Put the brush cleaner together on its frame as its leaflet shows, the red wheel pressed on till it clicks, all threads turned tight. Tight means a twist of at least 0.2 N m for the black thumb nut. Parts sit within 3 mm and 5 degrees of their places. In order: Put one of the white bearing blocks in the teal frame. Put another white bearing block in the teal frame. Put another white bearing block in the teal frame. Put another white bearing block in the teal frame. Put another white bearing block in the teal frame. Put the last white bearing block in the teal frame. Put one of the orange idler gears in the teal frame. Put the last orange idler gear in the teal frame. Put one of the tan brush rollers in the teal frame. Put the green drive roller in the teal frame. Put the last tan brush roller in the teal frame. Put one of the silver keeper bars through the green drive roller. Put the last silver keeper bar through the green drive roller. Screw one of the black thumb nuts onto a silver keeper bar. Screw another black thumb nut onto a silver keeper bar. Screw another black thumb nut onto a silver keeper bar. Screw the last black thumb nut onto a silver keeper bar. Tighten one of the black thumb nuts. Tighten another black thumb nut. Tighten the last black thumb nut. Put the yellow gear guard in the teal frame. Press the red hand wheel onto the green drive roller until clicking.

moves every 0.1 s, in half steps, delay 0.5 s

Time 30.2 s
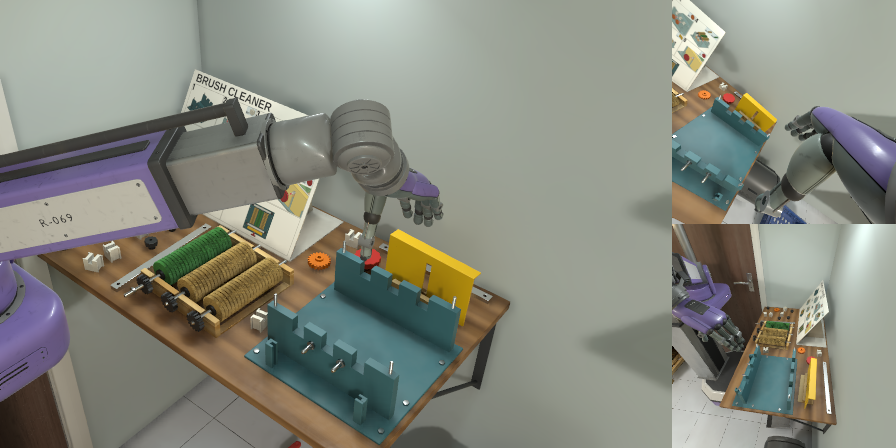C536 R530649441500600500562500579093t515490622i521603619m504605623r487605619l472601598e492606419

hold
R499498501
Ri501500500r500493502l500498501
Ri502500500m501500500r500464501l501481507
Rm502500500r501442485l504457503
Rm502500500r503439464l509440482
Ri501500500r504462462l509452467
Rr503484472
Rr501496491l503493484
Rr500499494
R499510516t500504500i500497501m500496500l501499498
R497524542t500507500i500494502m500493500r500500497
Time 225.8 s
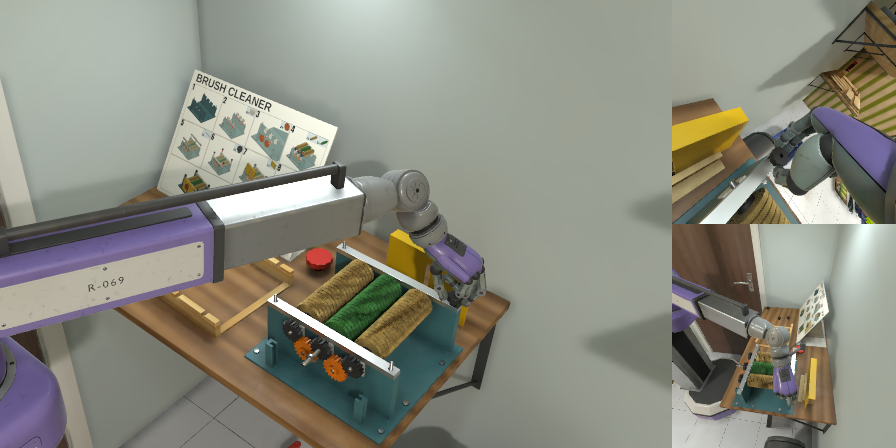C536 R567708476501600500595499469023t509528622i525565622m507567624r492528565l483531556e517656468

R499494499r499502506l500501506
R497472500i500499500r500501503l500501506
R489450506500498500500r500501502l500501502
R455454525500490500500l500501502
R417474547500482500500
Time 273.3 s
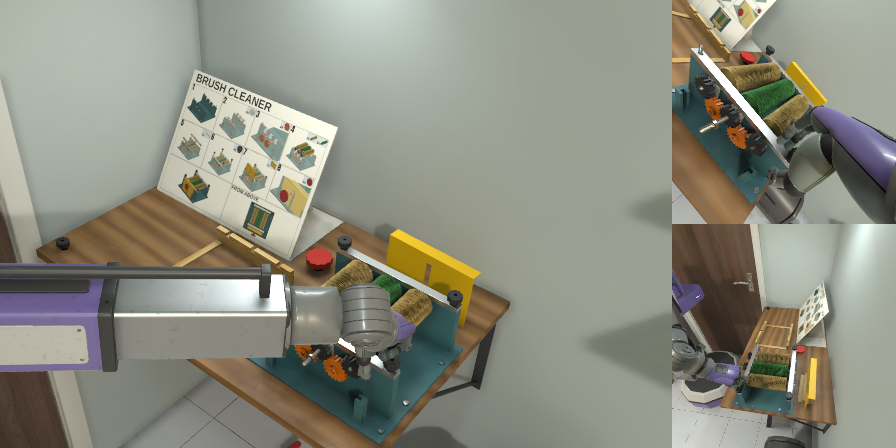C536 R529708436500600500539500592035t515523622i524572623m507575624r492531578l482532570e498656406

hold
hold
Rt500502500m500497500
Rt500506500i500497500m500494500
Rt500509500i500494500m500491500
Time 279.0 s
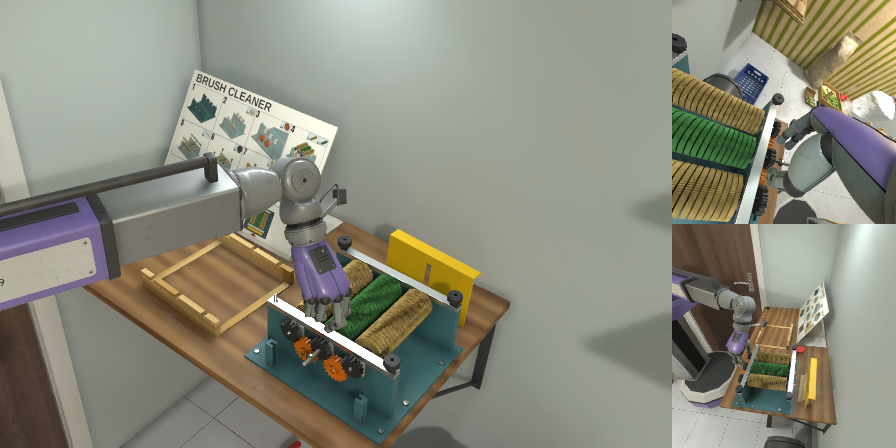C536 R503701458487598513564518426036t516522622i524573623m506574623r491531579l482532570e467646456

R387510576517436506500
R390510576517436503500
R388512578517436503500
R391514581518438501500
R391514586518438501500
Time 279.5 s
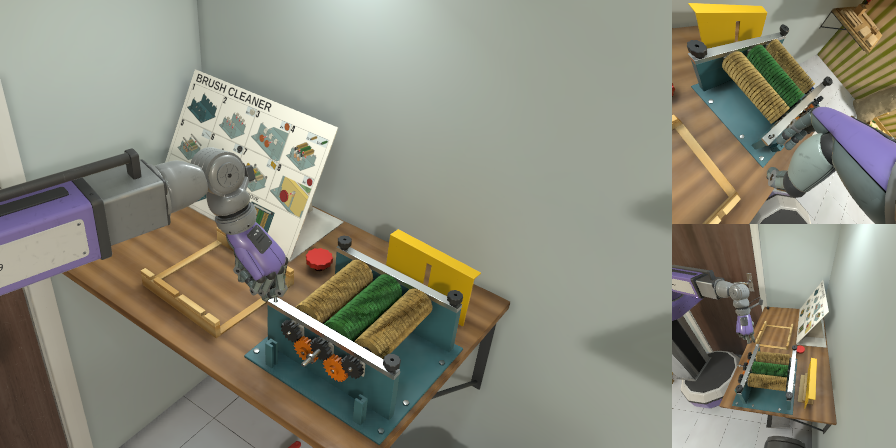C536 R474703477473595515591531471036t516522622i524573623m506574623r491531579l482532570e442646457

R394514586518440499500
R392514585518440499500
R390516582518442499500
R388518581517444497500
R385518575518446496500
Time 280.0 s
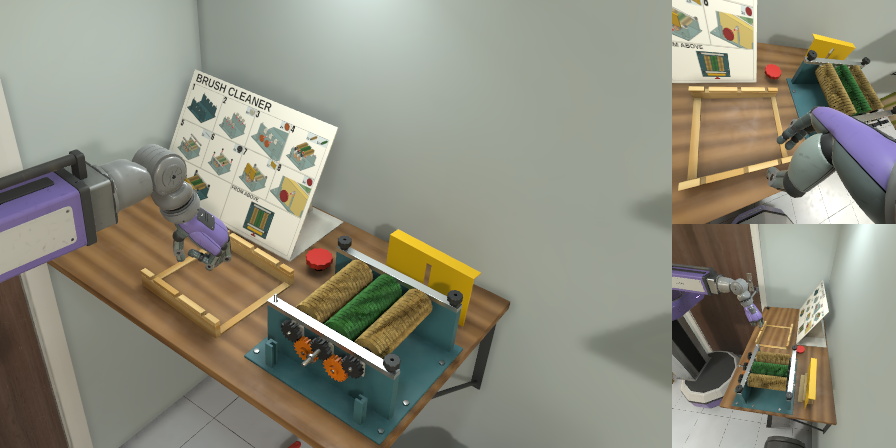C536 R446706497465593510591531526036t516522622i524573623m506574623r491531579l482532570e422650462

R383520569518448496500
R378520565518450496500
R378522562518452496500
R380526558518454496500
R380530558518456496500
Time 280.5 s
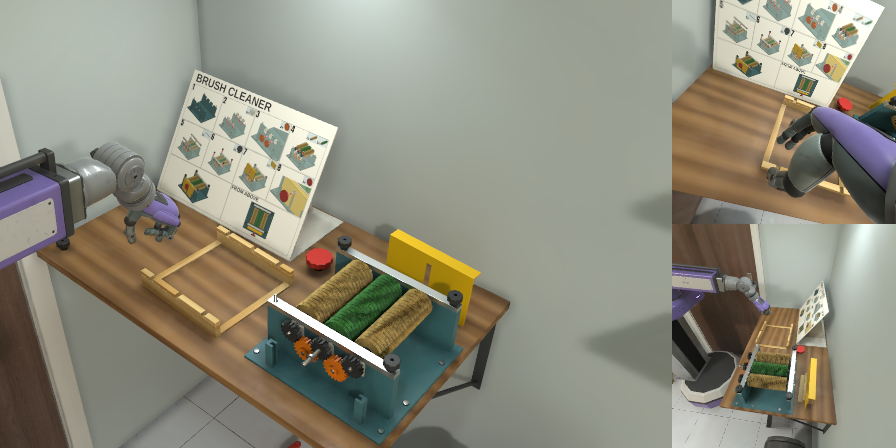C536 R418711517465593505568522570036t516522622i524573623m506574623r491531579l482532570e407656471

R385536561517458494500
R398542559513464496500
R426552545510474499500
R458552528506484500500
R483532511
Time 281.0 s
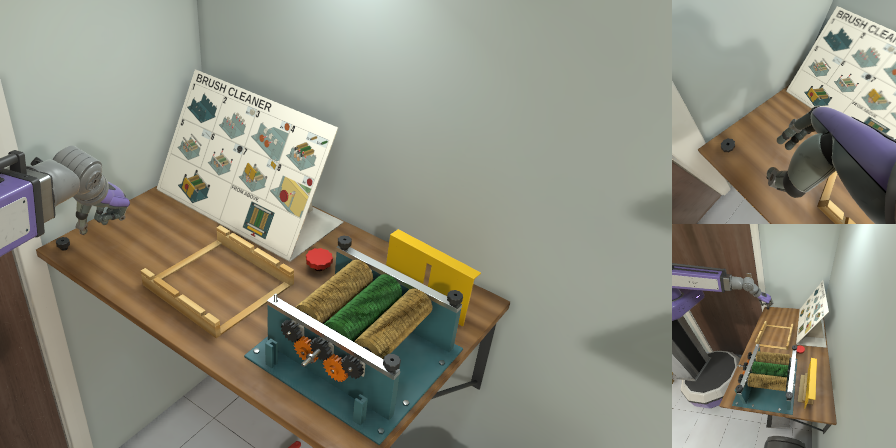C536 R387717533468595504534507594036t516522622i524573623m506574623r491531579l482532570e389664480

R496512504
R500500500
hold
hold
hold
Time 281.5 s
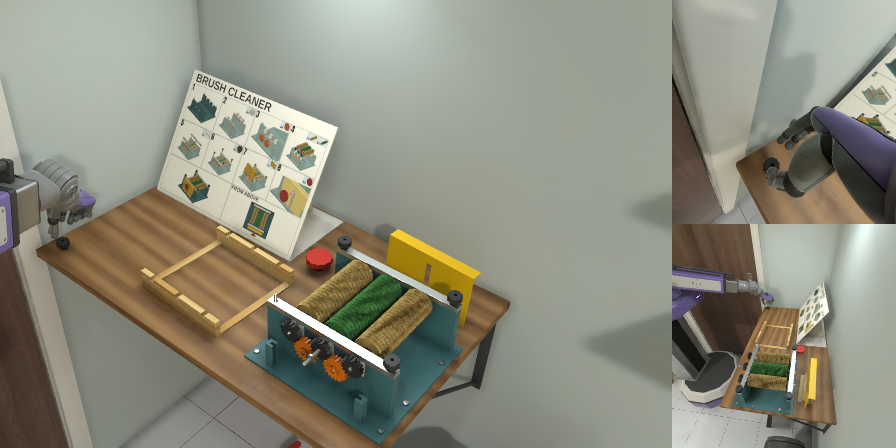C536 R371728543470595504514500599036t516522622i524573623m506574623r491531579l482532570e381674489

R503498497
hold
R503498497
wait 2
R500516497
R500532494
R501540496
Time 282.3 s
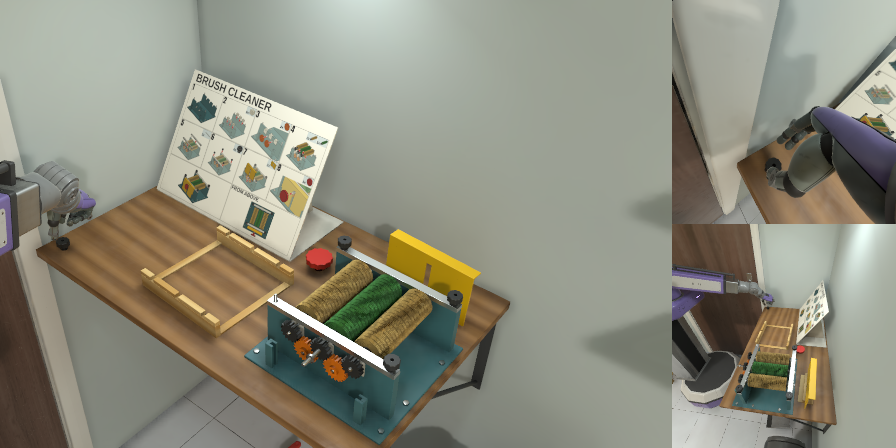C536 R371728543470595504514500599036t516522622i524573623m506574623r491531579l482532570e381675489

R500536497
R501524499
hold
hold
R500498497
hold
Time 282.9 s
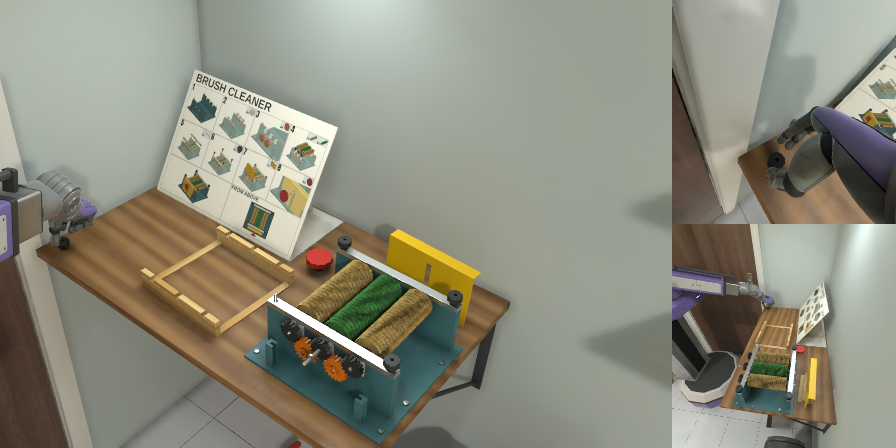C536 R371734542470595504514500599036t516522622i524573623m506574623r491531579l482532570e381681489

hold
Rt499502500m500499500
Rt499505500i500496500m500496500
Rt500505500i500493500
Rt500505500i500496500m500496500
Rt500505500i500496500m500496500
Ri500497500m500496500
Rt500501499i500498500m500498500
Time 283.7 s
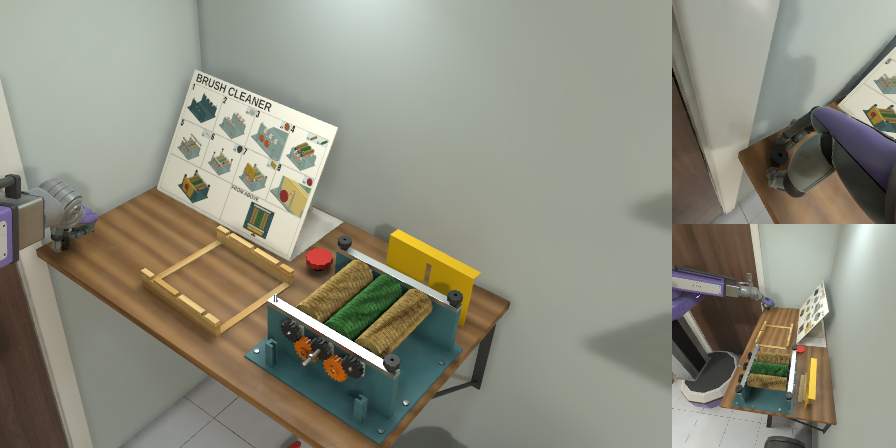C536 R371737542470595504514500599035t515523622i524573623m506573623r491531579l482532570e381682489

Rt501506497i499498499m500498499r500500498l501500499
Rt501514495i499495499m500495498r500499496l501499496
Rt502518494i499492498m500493497l502499496
R501494499t502516495i499491498r500499496l502499496
R508474494i499490498m500492497r500499496l502500496
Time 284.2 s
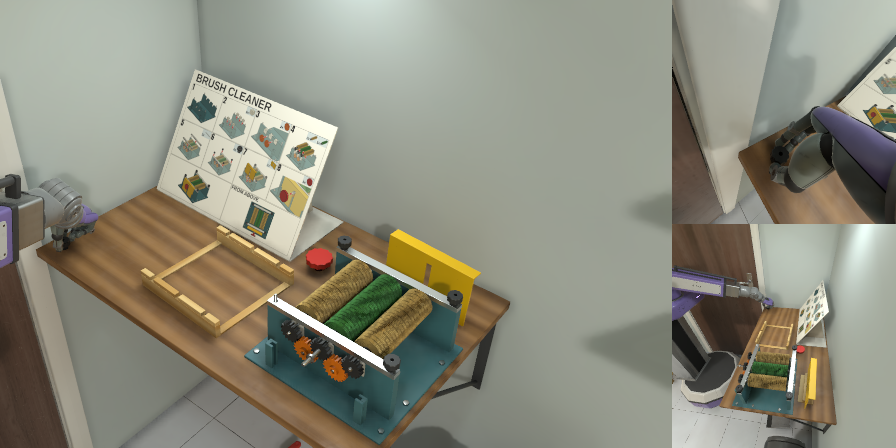C536 R371737542470595504514500599023t515529622i524567623m506567623r491531579l482532570e381682489

R523454486r500499496l501499496
R551446469t501515495r500499496l501499496
R582450452r500499496l500499496
R600454442
R608456438r500499496l500500498
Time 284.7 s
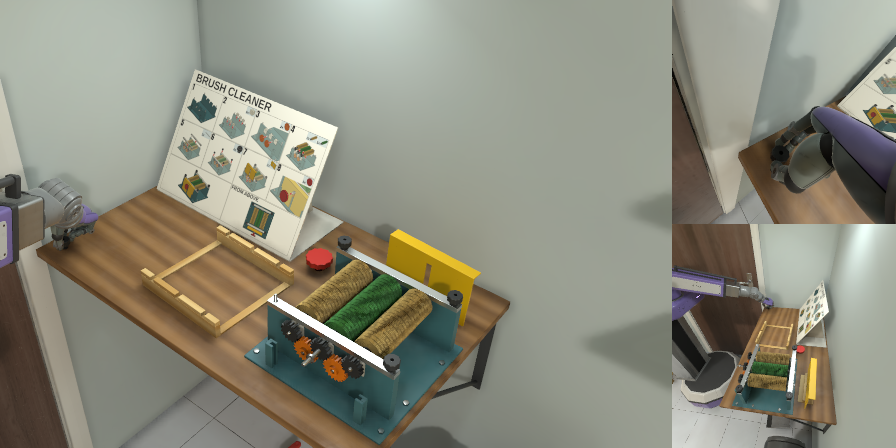C536 R371736542470595504514500599020t515531621i524567623m506566622r492530574l483531565e381680489

R610458435r500499496l500501498
R610462435
R610464435r500500496l500501499
R613464435
R613464435
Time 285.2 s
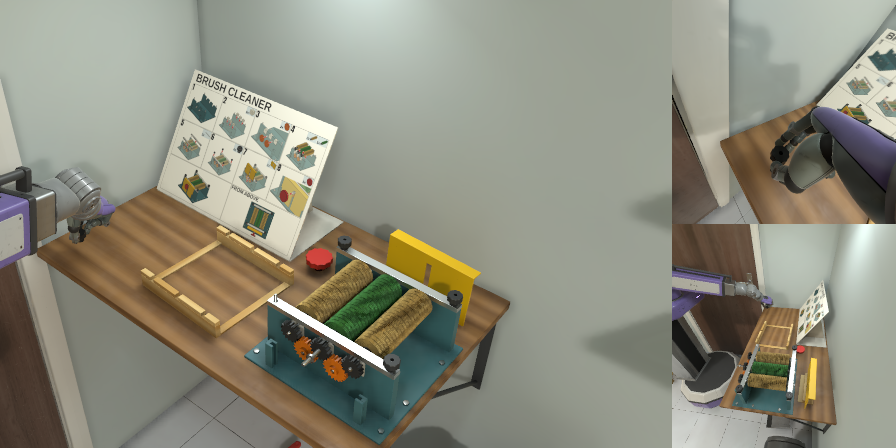C536 R388724532469595505514500599020t515531621i524566623m506566622r492529569l483530559e397670478

R613466435
R615468434
R615468434
R613470435
R613470435
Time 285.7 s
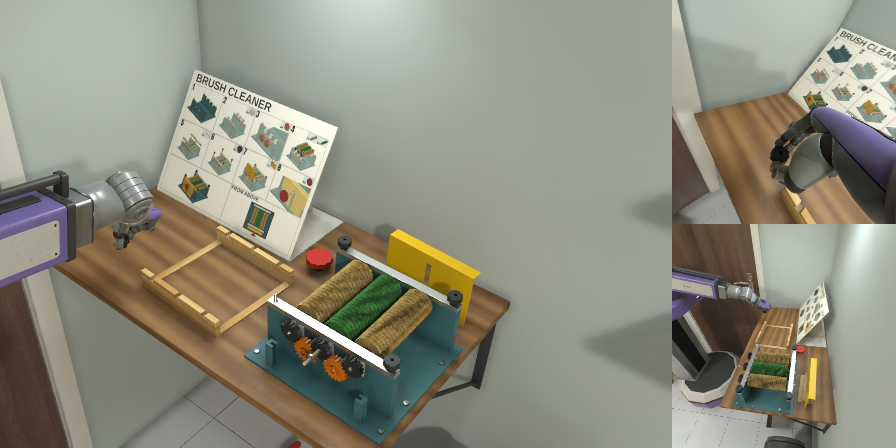C536 R416715516469595505514499599020t515531621i524566623m506566622r492528565l483531557e418663465

R615470434
R613472435
R616474435
R616476435
R613478435
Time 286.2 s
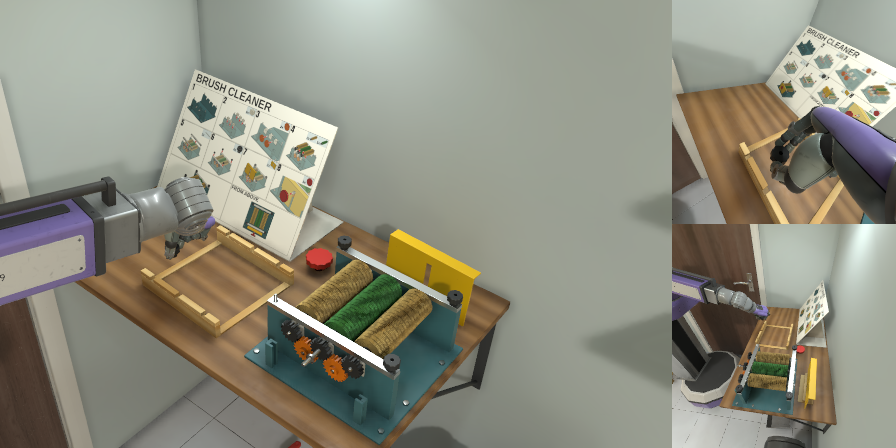C536 R444707500469595505514500599020t515531621i524566623m506566622r492528565l483531557e442657452

R606486439
R585502452
R558516467
R528516483
R510506493
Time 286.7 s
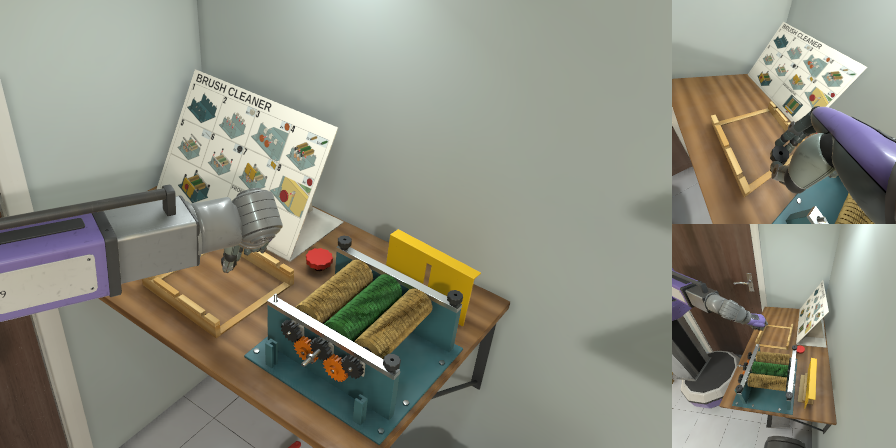C536 R473700483469595505514499599020t515531621i524566623m506566622r492528565l483531557e468652440

hold
Rt503515495i498490498r500501498l501500500
hold
hold
hold
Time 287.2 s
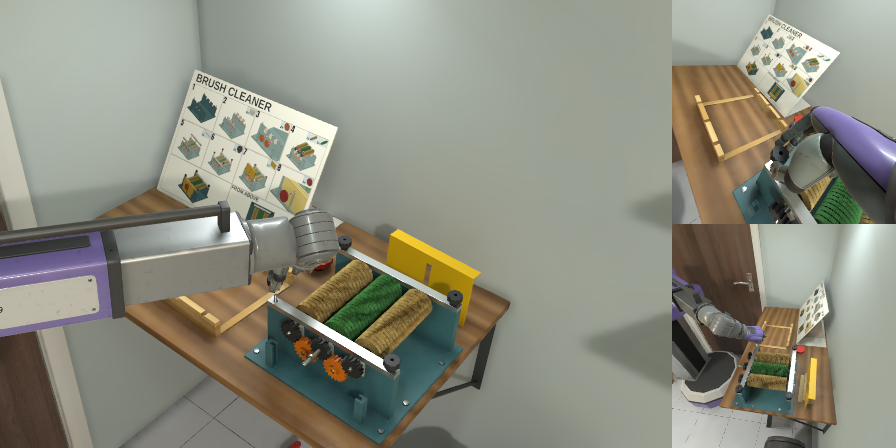C536 R489702474469595505514500599020t515531621i524566623m506566622r492528565l483531557e480653435

R497500500
hold
hold
R499498499
Rt500515495m499494498
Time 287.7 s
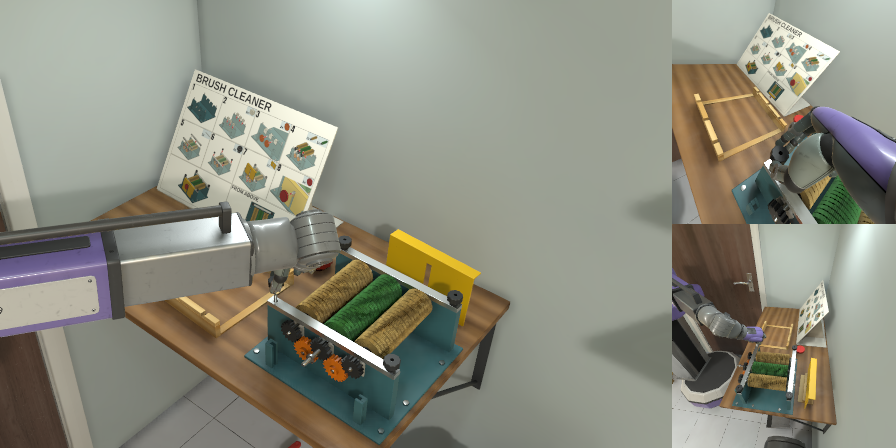C536 R489702474469595504514500599020t516531621i523566623m506565622r492529564l483531556e480653435

hold
R499500499501500499500
R499504496506500494500
R497506494510500493500
R499508493511500492500
R497514494508500494500
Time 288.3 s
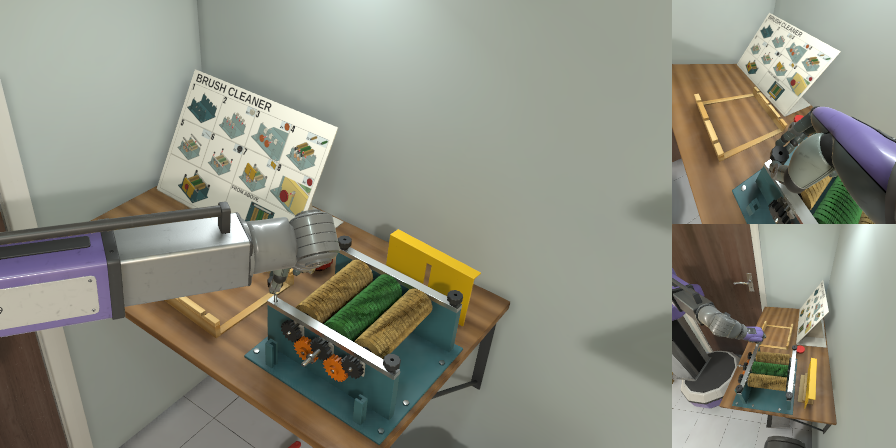C536 R488702474469595504514500599020t515531621i523566623m506565622r492529564l483531556e480653435

R499526496506500497500
R500526497
R500516497
hold
hold
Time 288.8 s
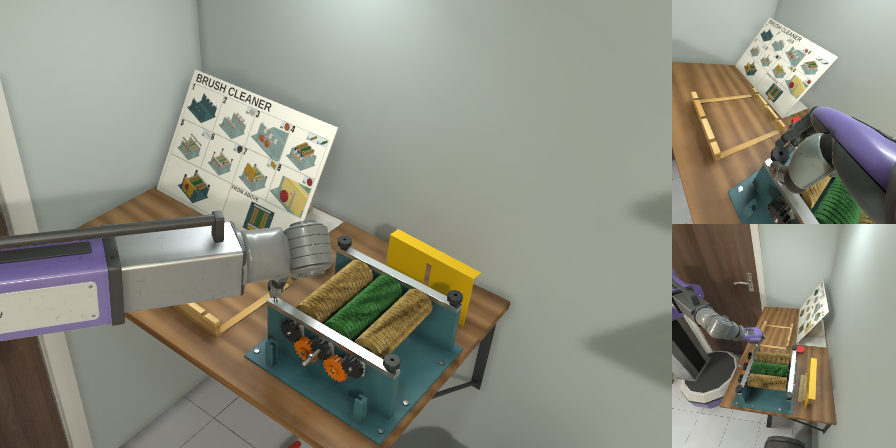C536 R488704474474596511514493599020t515531621i523566623m505565622r492529564l483531556e477656432

R499500501497500494500t500507498i500495499m500497499r500500499
R497500500496500490500t500499500i500499500m500499500r500500501
R496498501493502482500i500501500m500501500r499500500
R494498503490502476500r500500499
R493496504487502470500t500499500i500501500m500501500r500500499
R496496501486502469500i500501500m500502500
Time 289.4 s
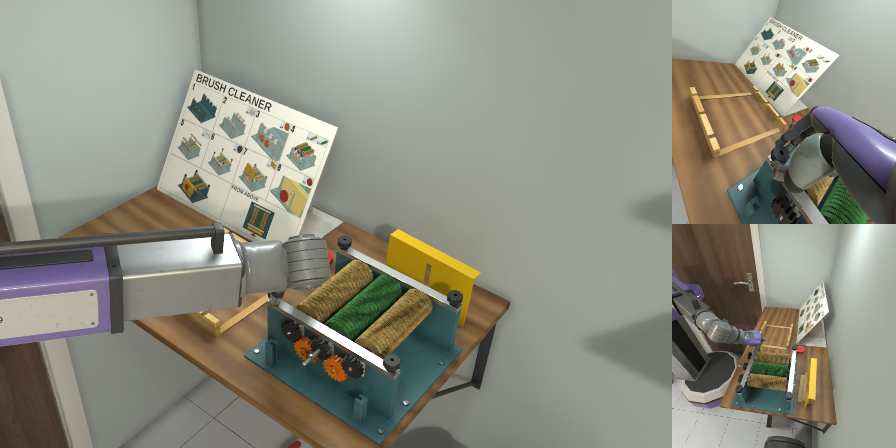C536 R488707473475596512514492599020t515531621i523567623m505566622r492529564l483531556e477659431

R516496482490500479500t500496500i500504500m500504500
R535496459496500490500m500503500
R533498448i499502500r500500501l500500501
R510498451
R473498467i499493499
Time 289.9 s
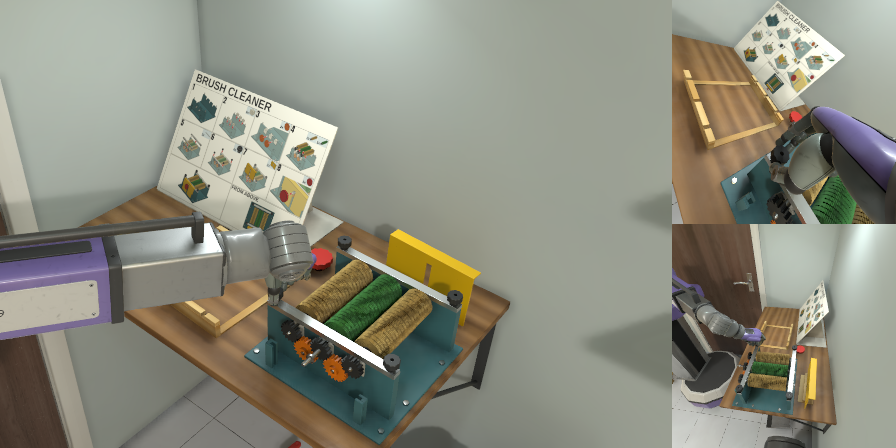C536 R488707474493600504514497599024t515528621i524568623m505567622r492529565l483531556e467655435

R445498487i500492499r500500499
R428500510i501494499r500500499
R432500528i502502500
R456500541499498501500i501503501
R487502547i501503501m501510503
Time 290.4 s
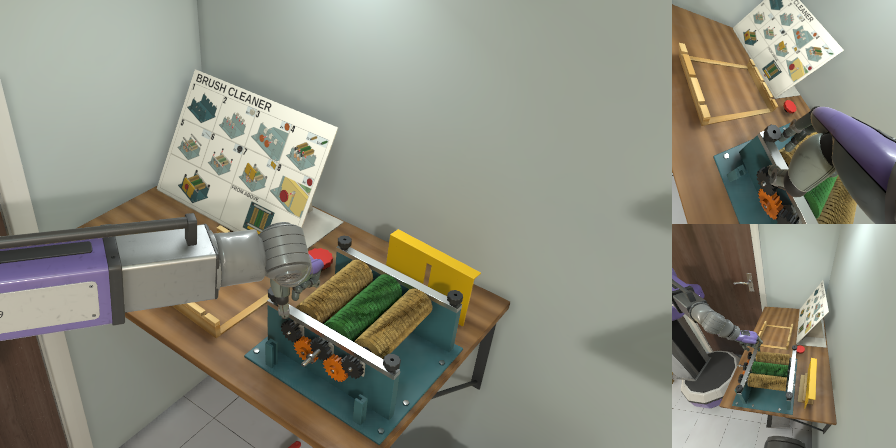C536 R493707465500600501514499599033t515525621i522577623m505570622r492529566l483531557e468655427

R524502530m500511503
R554502506m500511503
R569500484i500501500m499507502
R566500473m499499500
R541498462m499496500
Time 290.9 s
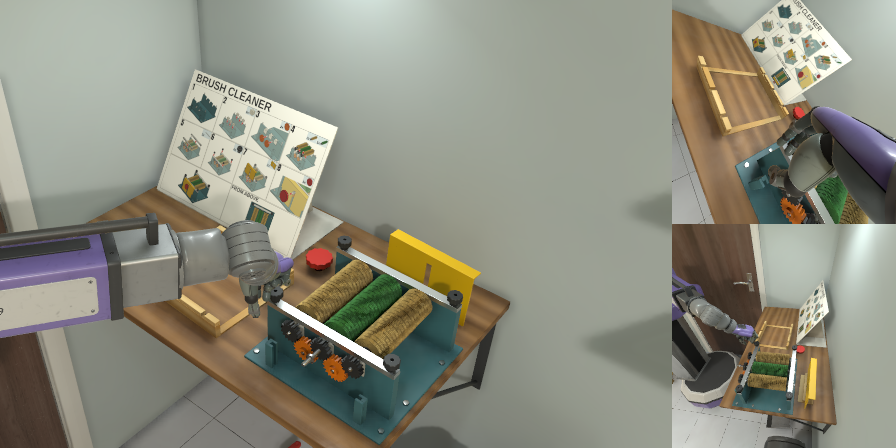C536 R480707469501600500514500599027t515525621i523571623m505563620r492529565l483531557e457654432

R511498458i498491499m500495499
R472498469i499489499m500495499
R443498489i500492499
R432498511i501497500
R436500527i501502501
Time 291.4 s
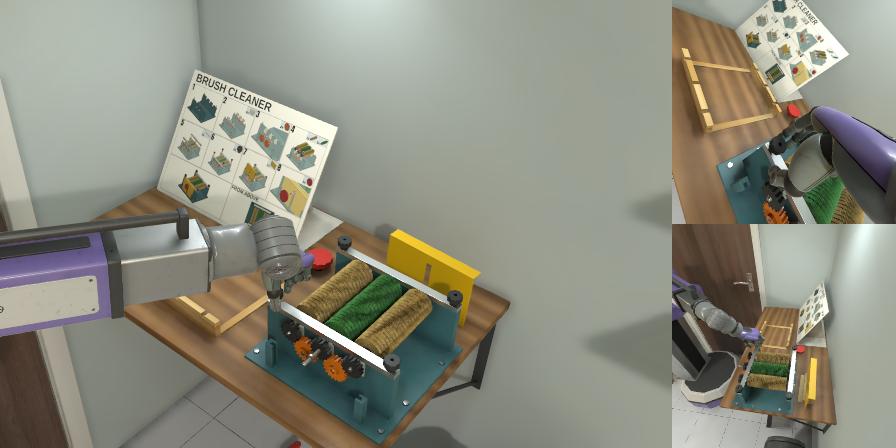C536 R492707469500600500514500599038t515525621i524580623m505576624r492529565l483531557e469655431

R459502541i501504501
R487502547m501509503
R527502530i500503500m500511503
R555500504m500510503
R568500483m499506501
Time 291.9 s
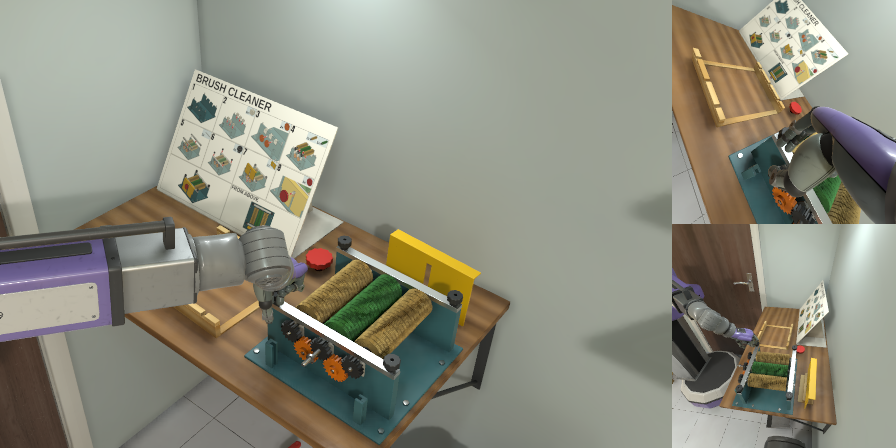C536 R484707465501600500515500599026t515525621i523568622m505564620r492529565l483531557e459655428

R565500472
R541500462m499496499
R513500456i499490500m500495499
R473498470i499489500
R446498489i500490499
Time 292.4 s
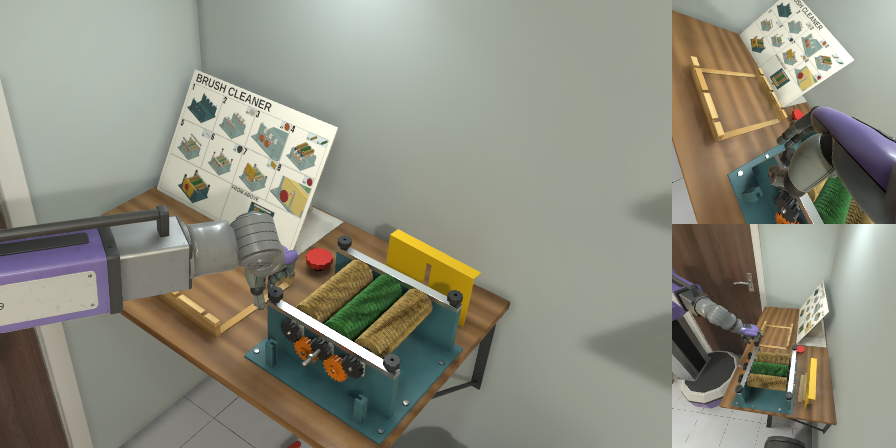C536 R486707472500600500514500599035t515525621i523573623m506578624r492529565l483531557e465655433

R429498511i501495499
R435498525i502502500m500499500
R458500540i501504501
R486502545i500504501m501509503
R525502528i500503500m501510503
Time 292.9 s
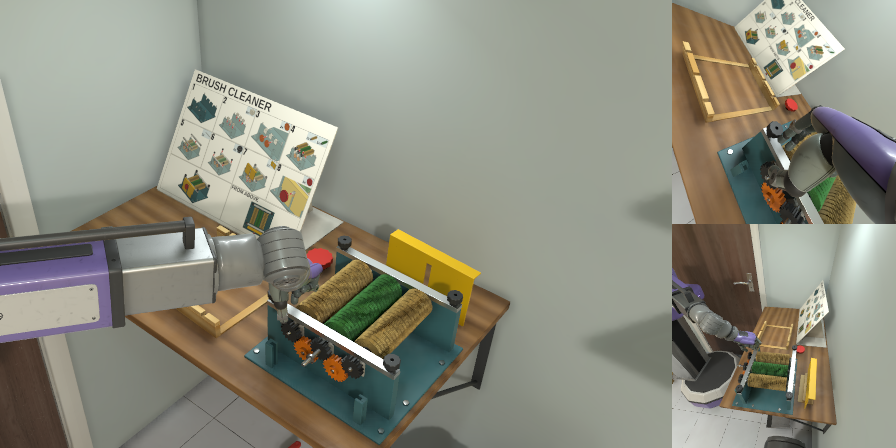C536 R491708464500600500515500599030t515525621i521569623m505571623r492529565l483531557e465655427

R555502504i500502500m500510502
R569500484
R565500472
R541498462m499496500
R511498458i498490499m500495499
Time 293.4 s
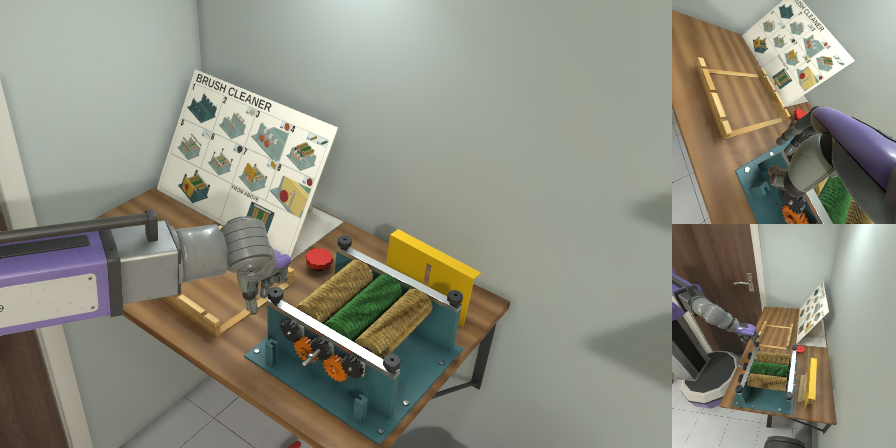C536 R480707471501600500514500599030t515525621i523571623m506568622r492529565l483531557e459655433

R473498470i499489499
R445500487i500490499
R429500508i501494500
R435498525i501502501
R456500541i501503501
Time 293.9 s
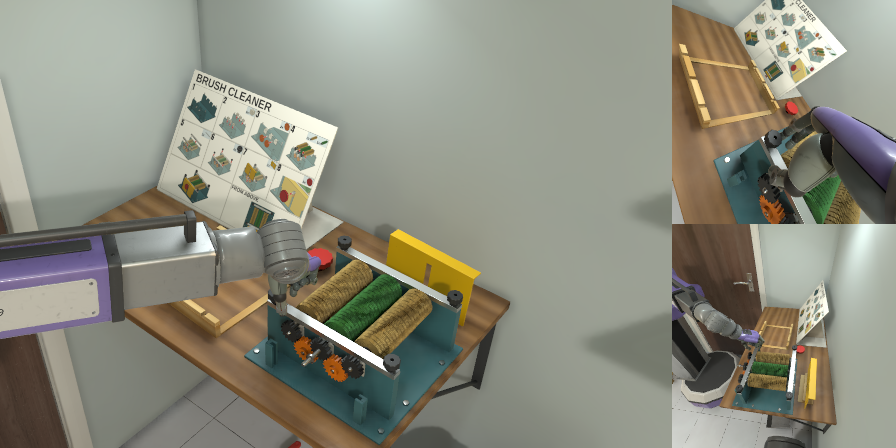C536 R493708467500600500514500599037t515525621i523580623m505574623r492529565l483531557e469655429

R486502545i501504500m500509503
R525502528m500510503
R551500506i500502500m500507502
R544498493m499504501
R521500493m499498500
